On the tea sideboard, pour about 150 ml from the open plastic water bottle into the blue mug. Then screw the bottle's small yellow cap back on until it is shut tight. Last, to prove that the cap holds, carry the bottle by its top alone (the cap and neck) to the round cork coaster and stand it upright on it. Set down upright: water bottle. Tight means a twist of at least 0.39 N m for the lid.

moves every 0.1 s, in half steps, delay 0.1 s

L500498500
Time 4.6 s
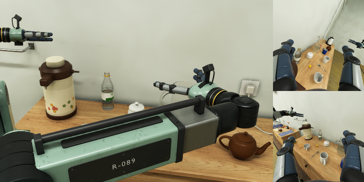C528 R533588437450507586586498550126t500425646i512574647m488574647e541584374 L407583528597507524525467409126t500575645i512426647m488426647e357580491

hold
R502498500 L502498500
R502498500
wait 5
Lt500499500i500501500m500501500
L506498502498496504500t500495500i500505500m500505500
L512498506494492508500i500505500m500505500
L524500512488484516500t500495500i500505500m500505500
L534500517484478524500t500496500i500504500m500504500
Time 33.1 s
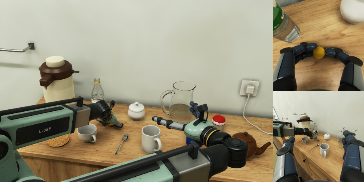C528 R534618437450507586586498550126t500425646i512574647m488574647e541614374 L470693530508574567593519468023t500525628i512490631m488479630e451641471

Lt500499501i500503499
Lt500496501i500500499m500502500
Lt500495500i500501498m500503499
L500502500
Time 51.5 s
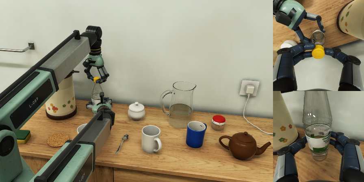C528 R453674549471521593595501530052t500465645i512535646m488534646e468654468 L451646550500600500416500554020t500520628i512485629m488481630e443589527

hold
hold
Rt500521495i500482496m500482496
Rt500505500i500496500m500496500
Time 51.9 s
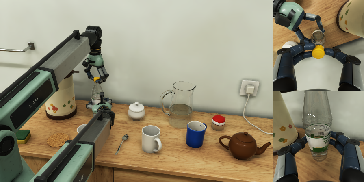C528 R453674549471521593596501530053t500465645i512535646m488534646e468654468 L451646550500600500418500557020t500520628i512485630m488481630e443589527

Rt500499500i500501500m500501500
Rt500497499i500504500m500504500
Rt500495499i500506500m500506500
Rt500487500i500512500m500513500
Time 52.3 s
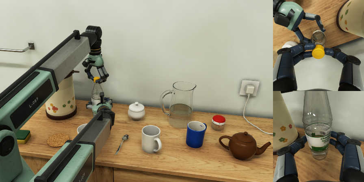C528 R453674548471521593595501530059t500462645i512538646m488537646e468654467 L451646550500600500418500557020t500520628i512485629m488481630e443589527

Rt500490500i500513500m500512500
Rt500494500i500507500m500507500
Rt500499500i500501500m500501500
Lt500483492i500513493
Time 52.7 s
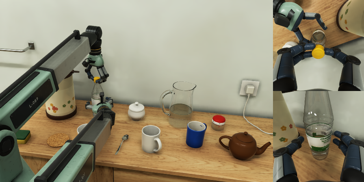C528 R453674549470521593595500531081t500451645i512550646m488549646e468654468 L452646550500600500418500558020t500520628i512485629m488481630e443589527

R502498498
R502496492
R506492484
R509486474
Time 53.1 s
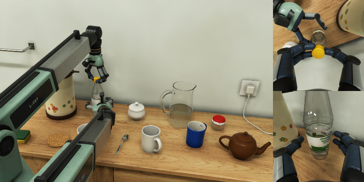C528 R453673548470521593595500531080t500451645i512549646m488548646e469653467 L452646550500600500419500558020t500520629i512485629m488481630e443589527

R515480462
R521474448 L500496498
R531470437 L500486498
R541464427502498500500 L498474496
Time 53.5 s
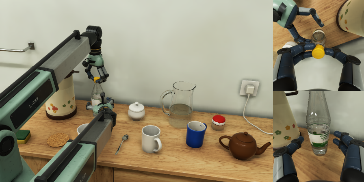C528 R455671543470521593595500531080t500451645i512549646m488548646e470651462 L452646550500600500419500558020t500520629i512485629m488481630e443589527

R550460421502496500500 L494464488
R556458417504494502500 L484458476500500500500
R560458419 L473458461
R555462429502496502500 L459464445
